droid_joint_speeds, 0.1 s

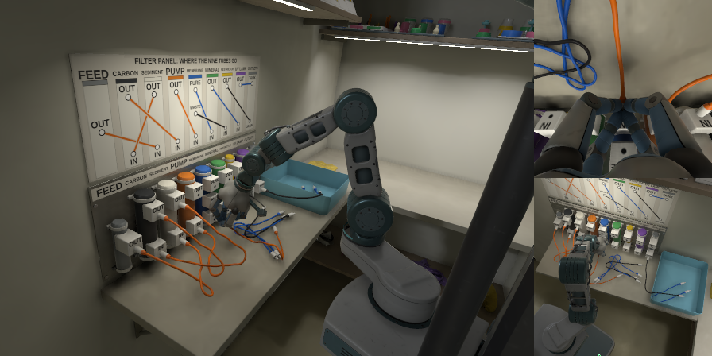R joints 19 -52 11 123 9 21 -31, 602 135 935, 43 11 -90, 45 84 31, 4, tips 0 -15 156, 15 0 156, 0 8 153, -10 0 153. Torso joints 578. Base. Camera -102 664 1472, 64 -65 -40, -68 -72 8

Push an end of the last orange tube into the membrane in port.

[-0.03, 0.05, 0.06, -0.12, 0.00, 0.06, -0.03, 1.00, 0.000, 0.000, 0.000, 0.000, 0.000, 0.000, 0.000, 0.000, 0.000, 0.000, 0.000, 0.000, 0.000, 0.000, 0.000, 0.00]
